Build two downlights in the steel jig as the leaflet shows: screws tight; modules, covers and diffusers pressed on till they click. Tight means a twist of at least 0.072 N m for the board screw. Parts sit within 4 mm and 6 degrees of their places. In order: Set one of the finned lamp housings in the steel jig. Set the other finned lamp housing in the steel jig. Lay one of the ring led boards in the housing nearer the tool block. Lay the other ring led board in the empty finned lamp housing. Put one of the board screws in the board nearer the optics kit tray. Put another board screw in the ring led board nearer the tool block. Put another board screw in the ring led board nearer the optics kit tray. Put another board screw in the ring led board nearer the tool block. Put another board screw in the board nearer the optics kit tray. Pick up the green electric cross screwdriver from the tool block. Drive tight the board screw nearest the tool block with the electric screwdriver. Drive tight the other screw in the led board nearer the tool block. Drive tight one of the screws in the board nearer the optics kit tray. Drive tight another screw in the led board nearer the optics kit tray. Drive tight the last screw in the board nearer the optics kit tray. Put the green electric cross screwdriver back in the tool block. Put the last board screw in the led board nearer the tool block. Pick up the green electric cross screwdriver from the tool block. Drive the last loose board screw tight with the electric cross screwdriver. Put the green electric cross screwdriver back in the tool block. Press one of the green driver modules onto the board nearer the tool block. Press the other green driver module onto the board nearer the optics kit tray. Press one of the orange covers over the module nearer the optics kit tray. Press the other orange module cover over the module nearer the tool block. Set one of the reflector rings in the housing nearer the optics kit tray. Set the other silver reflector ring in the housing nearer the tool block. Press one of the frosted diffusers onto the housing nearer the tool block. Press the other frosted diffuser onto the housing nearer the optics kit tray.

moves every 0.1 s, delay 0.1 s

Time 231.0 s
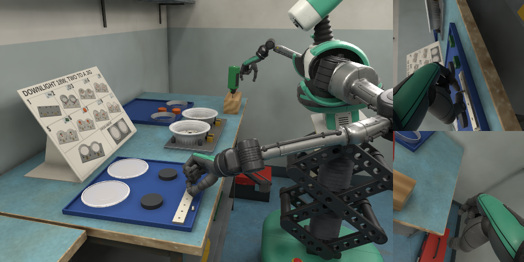C521 R572583668500600501408500540035t515513625i515581625m506543574r490540566l478539559e670564634 L491606418426566489514500401000t518464606i519445608m506456564r490458558l479459552e608547398

hold
hold
hold
hold
L500501500
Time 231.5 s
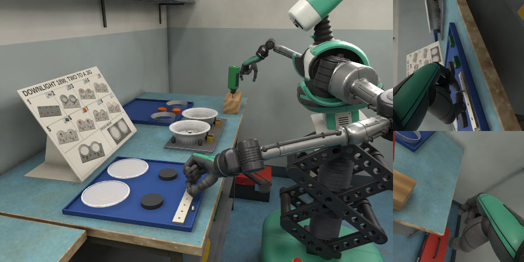C521 R572583668500600501408500540035t515513625i515581625m506543574r490540566l478539559e670564634 L491606418426566489514500401000t518464606i519445608m506456564r490458558l479459552e607547398

hold
hold
hold
hold
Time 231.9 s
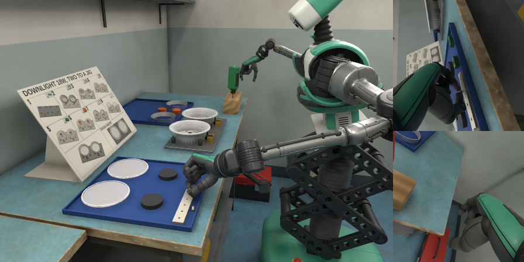C521 R572583668500600501408500540035t515513625i515581625m506543574r490540566l478539559e670564634 L491606418426566489514500401000t518464606i519445608m506456564r490458558l479459552e607548398

hold
L501501500
hold
L500501500
hold
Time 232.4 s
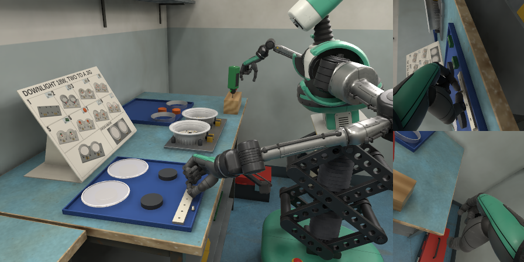C521 R572583668500600501408500540035t515513625i515581625m506543574r490540566l478539559e670564634 L491607418426566489514500401000t518464606i519445608m506456564r490458558l479459552e608548398

hold
hold
hold
hold
L500501500
